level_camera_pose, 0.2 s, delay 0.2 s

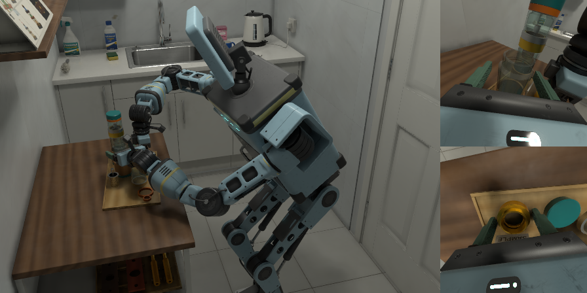R -342 916 1621, -1 100 0, 31 0 -95, 75. L -420 826 1525, -64 17 75, 76 2 64, 88. Base. Camera 939, -1 47 88, 100 2 0
R414729655499600500531500405075 L395706631436517575576502564088 B500500500

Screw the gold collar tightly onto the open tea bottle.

R414729655499600500531500405052 L395706631436517575576502564047
